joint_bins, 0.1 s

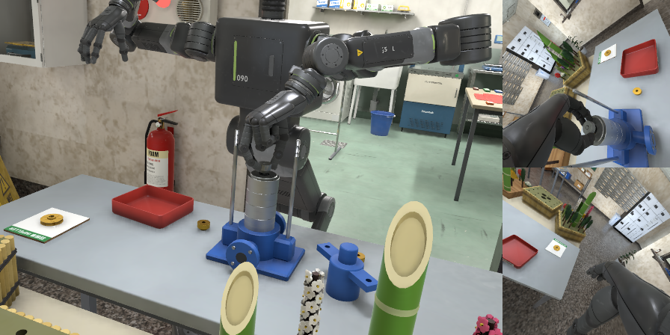R joints 116 96 -72 140 -86 91 -136, 291 -339 323, 0 0 -100, 100 0 0, 96, tips 15 -12 123, 21 106 124, 4 106 125, -13 107 122, -28 104 102. L joints 124 65 -124 117 87 -44 5, 461 247 200, 11 12 -99, -71 71 1, 17, tips 14 -31 124, 24 -62 125, 6 -63 125, -10 -41 57, -22 -41 51. Torso joints 277. Base. Camera 1181 615 455, -83 -46 -31, -50 86 7

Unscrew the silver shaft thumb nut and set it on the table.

128 128 128 128 128 128 128 255 128 128 128 128 128 128 128 128 128 128 128 128 128 128 128 119 124 140 132 109 107 170 5 128 128 128 128 128 128 128 128 128 128 128 128 128 128 128 128 128 128 128
